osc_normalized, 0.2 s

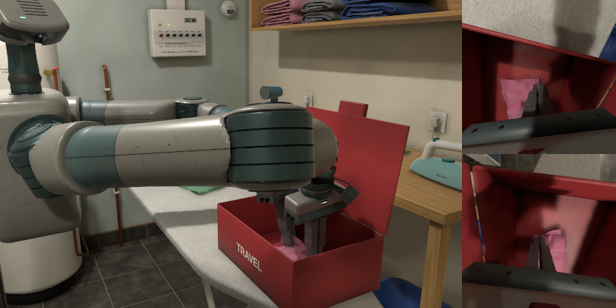R 574 -355 913, 11 13 -99, -99 1 -11, 4. L 576 -259 912, 13 -12 -98, 93 36 8, 5. Base. Camera 37 -1008 1369, 44 86 -25, 89 -46 -2

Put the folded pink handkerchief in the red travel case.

[0.012, 0.001, -0.004, 0.002, -0.004, -0.011, 0.70, 0.011, 0.004, -0.006, 0.000, -0.017, -0.001, 0.69, 0.000, 0.000, 0.000]
